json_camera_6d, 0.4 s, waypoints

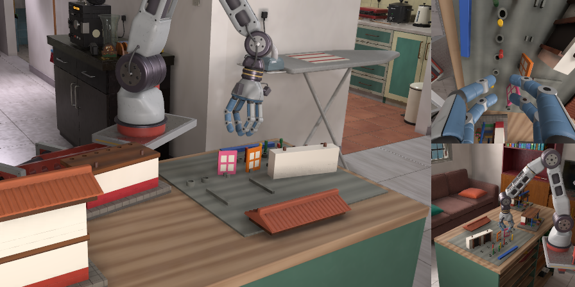R 72 -41 1560, -20 96 18, 70 27 -66, 22, tips 18 -19 147, 18 18 146, -18 18 146, -18 -19 146. Base. Camera 603, 5 -94 -34
{"arm": {"position": [0.072, -0.041, 1.560], "rotation": [0.690, 0.006, 0.724, 0.695, 0.273, -0.665], "gripper": 0.022, "thumb": [0.018, -0.019, 0.147], "index": [0.018, 0.018, 0.146], "middle": [-0.018, 0.018, 0.146], "ring": [-0.018, -0.019, 0.146]}, "base": [0.000, 0.000, 0.000]}

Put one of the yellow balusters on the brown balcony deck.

{"arm": {"position": [0.129, -0.031, 1.627], "rotation": [0.680, 0.046, 0.732, 0.696, 0.275, -0.664], "gripper": 0.023, "thumb": [0.018, -0.020, 0.147], "index": [0.018, 0.020, 0.147], "middle": [-0.018, 0.020, 0.147], "ring": [-0.018, -0.020, 0.146]}, "base": [0.000, 0.000, 0.000]}
